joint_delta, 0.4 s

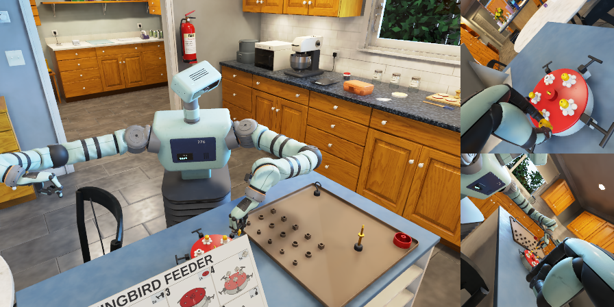R joints 57 83 -15 66 -87 135 56, 481 -411 200, 0 42 -91, -1 91 42, 0, tips 18 37 67, 15 40 105, 5 37 63. L joints 82 63 -50 98 113 -78 19, 577 140 95, -1 0 -100, -57 82 1, 3, tips 13 -29 104, 13 -51 105, 6 -37 53. Torso joints 156. Base. Camera 1341 47 752, -89 8 -45, 9 100 -1

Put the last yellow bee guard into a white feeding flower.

R499500501500501500500500t501500500i500500500m500500500 L591363425434362501707498t501490497i501508497m500500500 B500500500
